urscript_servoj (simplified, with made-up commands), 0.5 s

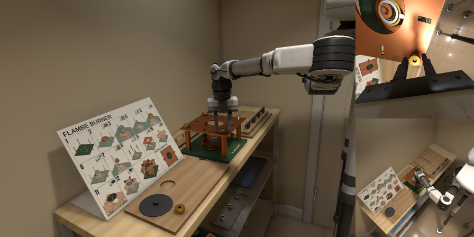R joints -102 109 87 127 73 81 -140, 545 226 138, 0 0 -100, -90 -44 0, 36. Torso joints 668. Base. Camera 176 1033 482, 56 -77 -31, -82 -56 -10
servoj([-1.7796, 1.9016, 1.5182, 2.2133, 1.2774, 1.4136, -2.4436])
rq_move(172)
set_torso([0.668])
set_base([0.000, 0.000, 0.0000])

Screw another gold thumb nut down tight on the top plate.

servoj([-1.7797, 1.8882, 1.5108, 2.2121, 1.2812, 1.4259, -2.5823])
rq_move(255)
set_torso([0.667])
